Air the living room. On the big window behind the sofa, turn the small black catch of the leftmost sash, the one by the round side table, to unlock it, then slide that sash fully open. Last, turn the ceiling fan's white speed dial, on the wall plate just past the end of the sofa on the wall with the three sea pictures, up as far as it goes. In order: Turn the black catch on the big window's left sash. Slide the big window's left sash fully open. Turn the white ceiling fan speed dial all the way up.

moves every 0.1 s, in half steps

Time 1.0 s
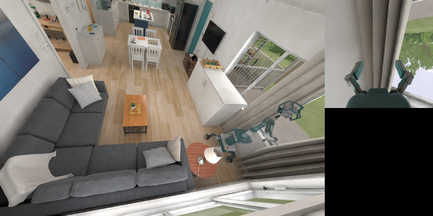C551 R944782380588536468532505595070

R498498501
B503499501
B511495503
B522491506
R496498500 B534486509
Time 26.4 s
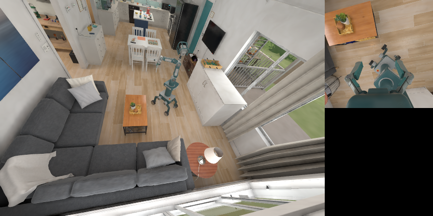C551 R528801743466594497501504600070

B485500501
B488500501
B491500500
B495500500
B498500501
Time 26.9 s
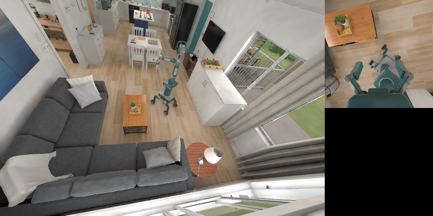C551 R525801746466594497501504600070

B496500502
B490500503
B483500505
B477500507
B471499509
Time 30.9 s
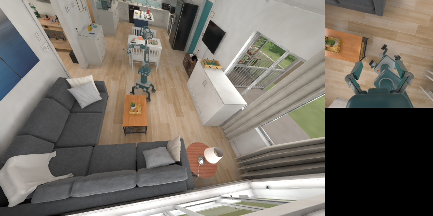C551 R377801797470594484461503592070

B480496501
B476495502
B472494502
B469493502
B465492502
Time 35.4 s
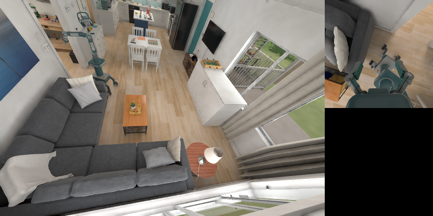C551 R098801797472594480449503586070

B467493502
B471494502
B475494502
B479495501
B482496501
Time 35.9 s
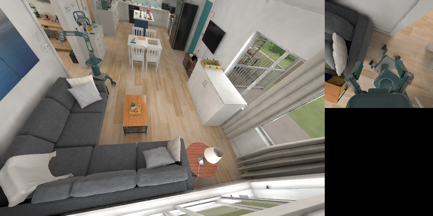C551 R084801796473594480449503586070

B486497501
B490498501
B494499500
hold
hold
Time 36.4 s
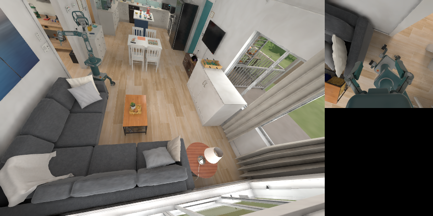C551 R080801796473594480449503586070

R499498498500498500460
R494500485497492503460
R488506470493484509461
R482510453488476513500
R477510440484470519500
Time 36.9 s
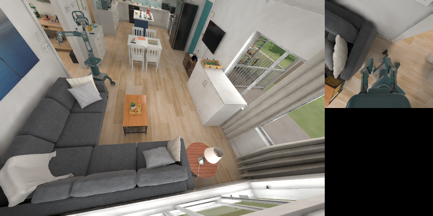C551 R077803788469590470437505577028

R472510434482468524500
R471510432481468529500
R470510430482468531500
R469506433483470534500
R466506436483474539500
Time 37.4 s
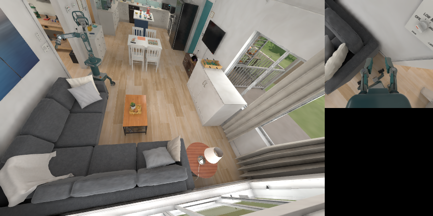C551 R069806769459573446417494556028

R466502440484478541500
R466502447486482542500
R464500452490486545500
R463500461493492548500
R463502472495496547500
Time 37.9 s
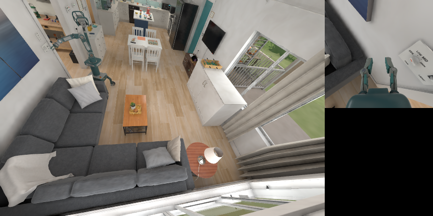C551 R059807756442547434419465546028

R470500484498502539500
R476502494501506530500
R483500494501504525500
R481500497502504527500
R475504503506510532500
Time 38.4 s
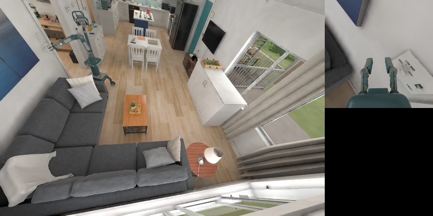C551 R052808754429530436433444548028

R470508512512518536500
R468512521517524538500
R473514525521524537500
R478516530522526534500
R482516535525528531500
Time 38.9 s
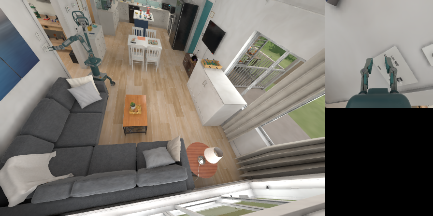C551 R045813761410512458467418547028

R485518538527530526500
R484516541527530524500
R476516537527528519500
R469514531526524516500
R473510524517518510500
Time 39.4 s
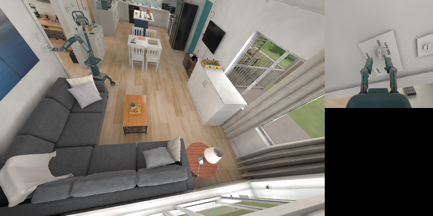C551 R038818770402502483493405530028

R483504517511512506500
R493500509506508504500
hold
hold
hold
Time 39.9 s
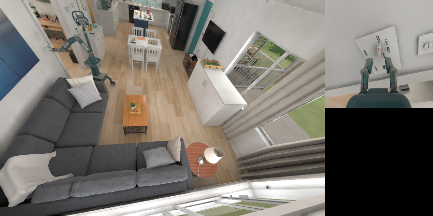C551 R036818771401500487497404527028

R482496498
R463494498502500499500
R461496498
R470496499
R473498498
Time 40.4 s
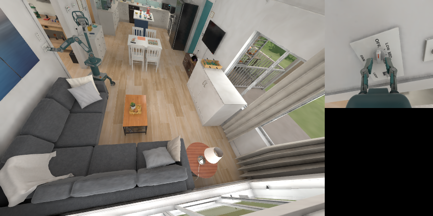C551 R028818770401500488496403526028

R478496500
R489496500
R498496501
hold
R503496501500500500472
